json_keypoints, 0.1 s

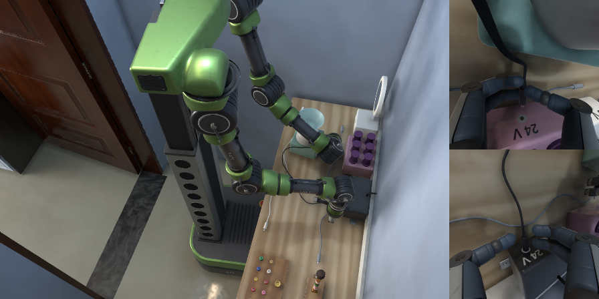R 472 -120 868, 5 50 -87, 15 86 50, 23, tips 0 -21 130, 12 19 130, -12 19 131. L 458 147 846, 4 29 -96, 16 94 29, 2, tips 0 9 123, 12 -9 130, -12 -11 131. Base. Camera 282 -830 2318, -17 53 -83, 98 16 -10
{"right": {"points": [466.7, -180.0, 971.9, 469.2, -138.9, 857.1, 475.5, -102.0, 878.6], "thumb": [0.0, -20.9, 129.6], "index": [11.5, 19.5, 130.2], "middle": [-11.5, 19.3, 130.7]}, "left": {"points": [452.7, 112.2, 960.3, 459.3, 157.1, 848.7, 456.0, 136.7, 842.4], "thumb": [0.0, 8.6, 123.2], "index": [11.5, -9.0, 129.7], "middle": [-11.5, -11.3, 131.0]}, "base": [0.0, 0.0, 0.000]}

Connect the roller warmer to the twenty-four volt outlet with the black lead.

{"right": {"points": [429.9, -207.2, 1007.4, 439.6, -171.7, 891.2, 454.5, -136.3, 911.3], "thumb": [0.0, -21.3, 129.4], "index": [11.5, 20.4, 130.4], "middle": [-11.5, 19.1, 130.7]}, "left": {"points": [452.0, 112.0, 960.7, 458.6, 156.2, 848.8, 455.5, 137.4, 843.0], "thumb": [0.0, -5.5, 113.9], "index": [11.5, 7.1, 118.8], "middle": [-11.5, 7.5, 118.4]}}
